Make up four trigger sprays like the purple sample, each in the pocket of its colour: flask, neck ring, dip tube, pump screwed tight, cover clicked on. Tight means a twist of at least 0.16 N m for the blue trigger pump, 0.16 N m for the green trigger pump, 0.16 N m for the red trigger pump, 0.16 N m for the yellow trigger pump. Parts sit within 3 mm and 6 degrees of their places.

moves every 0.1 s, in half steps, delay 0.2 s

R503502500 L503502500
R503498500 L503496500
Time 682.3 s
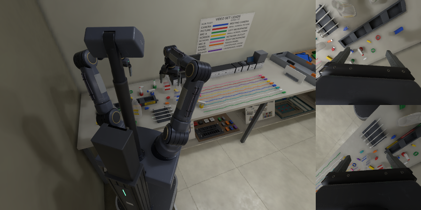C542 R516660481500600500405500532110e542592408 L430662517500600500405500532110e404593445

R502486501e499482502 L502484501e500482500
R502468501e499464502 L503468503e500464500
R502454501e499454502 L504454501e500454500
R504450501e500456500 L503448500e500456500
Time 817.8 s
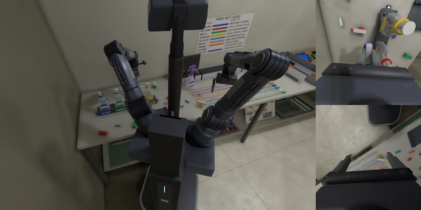C542 R596659451500600500403500524110e595569379 L446688530500600500533500406016e436590463

L390450450
L390450450e478484449
L390450450
L390452450
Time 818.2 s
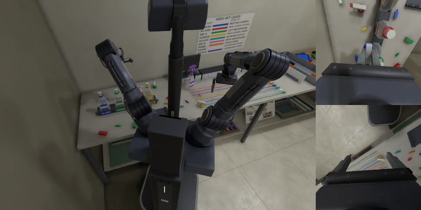C542 R596659451500600500403500524110e595569379 L423677520500600500533500406016e431584451

L390452453
L393462453
L397472454
L419500462
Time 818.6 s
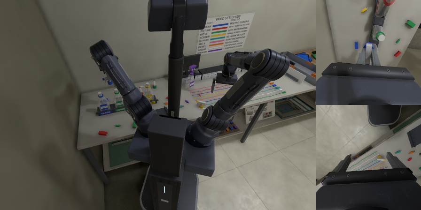C542 R596659451500600500403500524110e595569379 L399667510500600500533500406016e428582442

L443526474
L472534486
L493528496
L501516498
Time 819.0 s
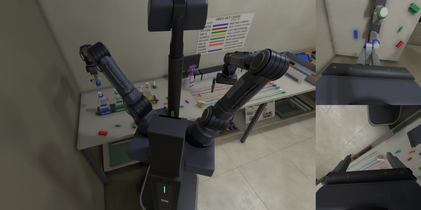C542 R596659451500600500403500524110e595569379 L382665502500600500533500406016e424584441

hold
L501502498
hold
L500502500
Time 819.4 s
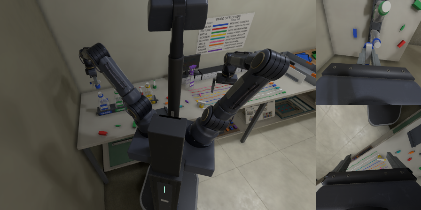C542 R596659451500600500403500524110e595569379 L380669502500600500533500406016e423584442

hold
L501502498
L501502498
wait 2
L507506480
L516510461
L518514455
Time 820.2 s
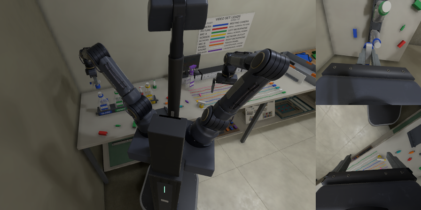C542 R596659451500600500403500524110e595569379 L381670501500600500533500406016e423585442

L516518461
L510520477
L502520491
L498520499
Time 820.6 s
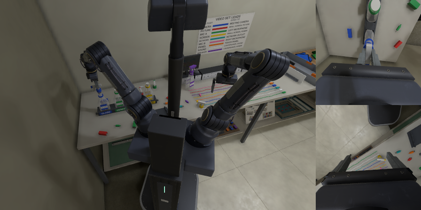C542 R596659451500600500403500524110e595569379 L384673493500600500533500406016e426581437

L500518500
L501514498
L501512498
hold
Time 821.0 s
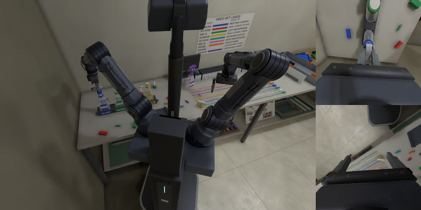C542 R596659451500600500403500524110e595569379 L384676493500600500533500406016e425581437

L501504498
hold
hold
hold
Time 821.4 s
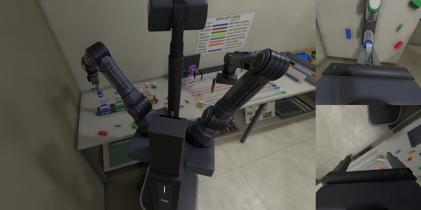C542 R596659451500600500403500524110e595569379 L384677492500600500533500406016e425582438

L500504500500524500500
L500504500500552500500e491504492
L500504497500578500500
L500504497500600500500
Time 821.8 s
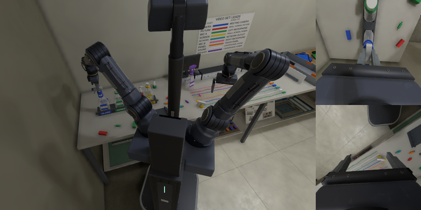C542 R596659451500600500403500524110e595569379 L384677493500600500521500402016e425582437

L501504498499610502500
L501504498499614502500
L500504497500612500500
L498504499500614500500e485506490
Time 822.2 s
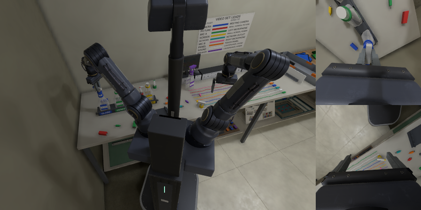C542 R596659451500600500403500524110e595570379 L384677493499600500450500413016e423582435

L500504500500614500500
L500504500500612500500
L500504500500612500500
L500504500500610500500
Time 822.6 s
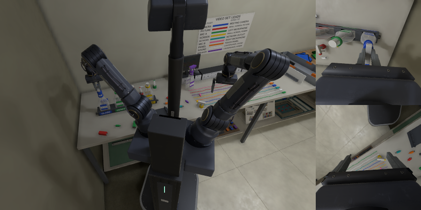C542 R596659451500600500403500524110e595569379 L384678492500600501402500479016e421583433

L501504498500612500500e485508487
L501504498500614500500
L501504498500612500500
L500504500500610500500
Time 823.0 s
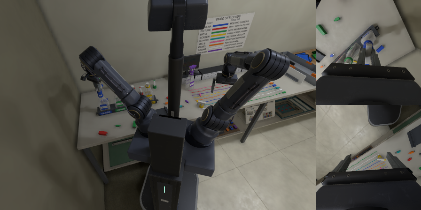C542 R596659451500600500403500524110e595569379 L384678493500600501419500559016e418584432

L500504500500612500500
L501504498500612500500
L501504498500612500500e482514487
L501504498500608500500
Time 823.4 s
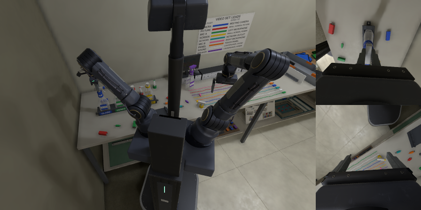C542 R596659451500600500403500524110e595569379 L384678493500600500489500599016e416586430

L501504498500592500500
L501504498500574500500
L501504498498550499500
L500504500498530499525
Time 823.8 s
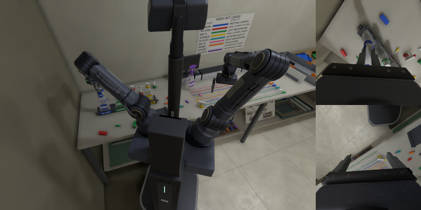C542 R596659451500600500403500524110e595570379 L384678493500600500558500581016e413588427

L501504498500514500500
hold
hold
hold
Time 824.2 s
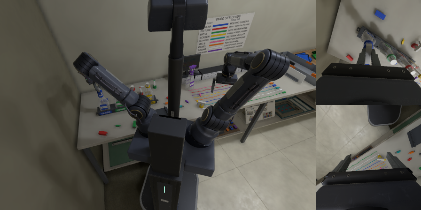C542 R596659451500600500403500524110e595570379 L384678493500600500573500568016e412589427

hold
L500500500500500500500
hold
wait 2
L501486498500492500500
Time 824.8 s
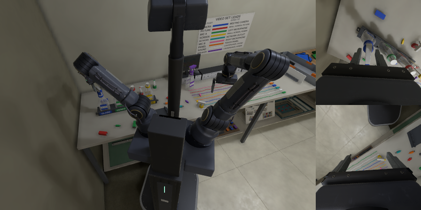C542 R596659451500600500403500524110e595570379 L384678493501600500573500568041e412589427

L501472498500482500500
L501468498500462500500
L500474497500440500500
L501482498500412500500
